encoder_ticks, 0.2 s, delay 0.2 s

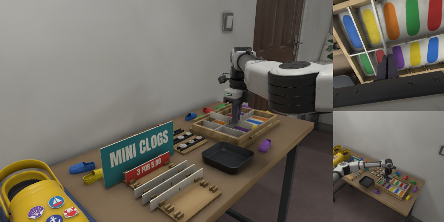R joints -3 82 85 76 -80 -92 -50, 749 -349 55, 3 -1 -100, -38 -93 0, 2. Torso joints 630. Base. Camera 632 492 385, 40 -85 -33, -91 -41 -3
2011,2984,3014,2909,1138,1003,1482,2,630,0,0,2048

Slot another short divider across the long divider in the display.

2021,2971,3016,2884,1135,1003,1496,0,630,0,0,2048
